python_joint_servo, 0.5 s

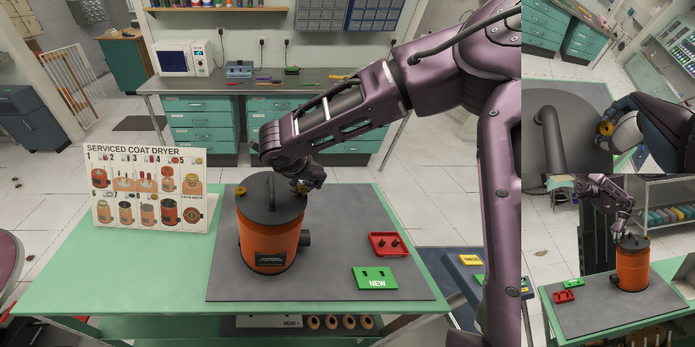R joints 131 19 -138 113 91 -76 138, 483 -136 284, 0 0 -100, 52 -85 0, 19, tips 14 23 104, 20 54 105, 4 55 105, -9 36 47, -18 35 43. Torso joints 744. Base. Camera 135 -8 653, 75 -6 -66, -8 -100 0
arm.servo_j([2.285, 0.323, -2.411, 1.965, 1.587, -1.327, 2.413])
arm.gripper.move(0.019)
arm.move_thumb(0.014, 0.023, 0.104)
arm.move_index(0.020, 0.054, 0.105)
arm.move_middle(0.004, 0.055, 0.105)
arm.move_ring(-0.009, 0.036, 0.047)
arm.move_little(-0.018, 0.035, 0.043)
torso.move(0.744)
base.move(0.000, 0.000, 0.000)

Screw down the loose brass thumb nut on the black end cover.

arm.servo_j([2.349, 0.385, -2.469, 2.090, 1.397, -1.158, 2.229])
arm.gripper.move(0.035)
arm.move_thumb(0.013, 0.016, 0.104)
arm.move_index(0.021, 0.063, 0.105)
arm.move_middle(0.005, 0.063, 0.105)
arm.move_ring(-0.009, 0.034, 0.052)
arm.move_little(-0.018, 0.033, 0.047)
